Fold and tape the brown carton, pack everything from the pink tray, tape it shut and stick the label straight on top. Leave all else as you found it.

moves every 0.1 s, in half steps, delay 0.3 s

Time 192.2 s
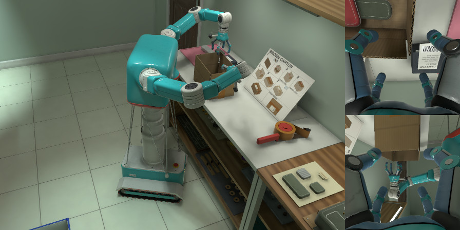C538 R584707610490558581425442532085t500451623i549500623m500549623r451500623e531685525 L588725731500600500409500542096t500555623i554500623m500445623r445500624e538686783

L519508632502498499500
L518524628
L518548622
L516566616
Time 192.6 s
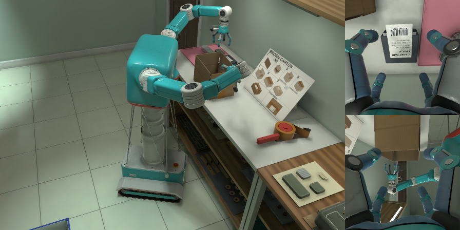C538 R584707610490558581425442532085t500451623i549500623m500549623r451500623e531685525 L592725757500600499409500541096t500555623i554500623m500445623r445500624e527686789

L515572612502498499500
L515572611
L517572610
L514564596e527526494
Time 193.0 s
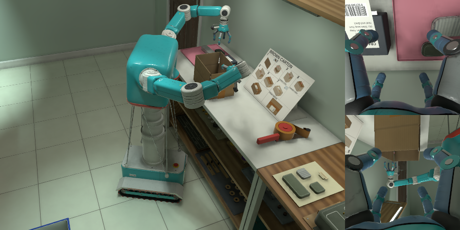C538 R584707610490558581425442532085t500451623i549500623m500549623r451500623e531685525 L596737783500600499408500540096t500555623i554500623m500445623r445500624e524689791

L509546570
L504524543
L501508516
hold
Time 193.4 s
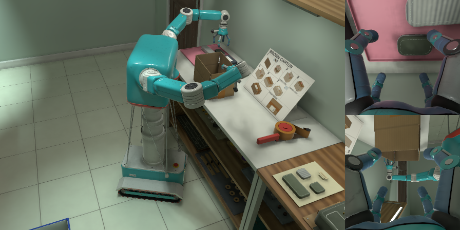C538 R584707610490558581425442532085t500451623i549500623m500549623r451500623e531685525 L600753807500600499408500540096t500555623i554500623m500445623r445500624e530695790

hold
hold
hold
L499510504500498500500t500504500i505500500m500495500r496500500
